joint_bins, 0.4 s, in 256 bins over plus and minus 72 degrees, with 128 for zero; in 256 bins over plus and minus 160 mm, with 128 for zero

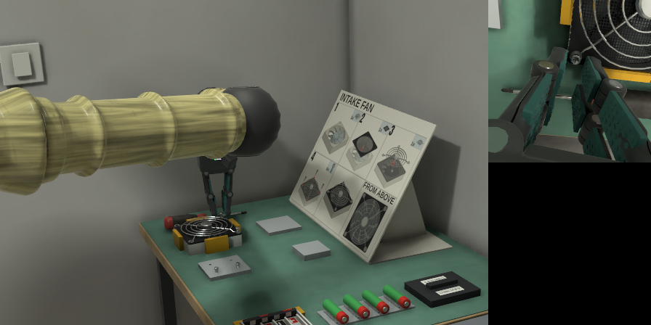R joints 83 -1 84 64 -94 -81 2, 809 246 51, 0 0 -100, -90 44 0, 18. Torso joints 678. Base. Camera -109 -1119 631, 57 78 -28, 80 -60 -6

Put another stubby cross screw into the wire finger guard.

129 130 130 132 128 126 126 46 128 128 128 128
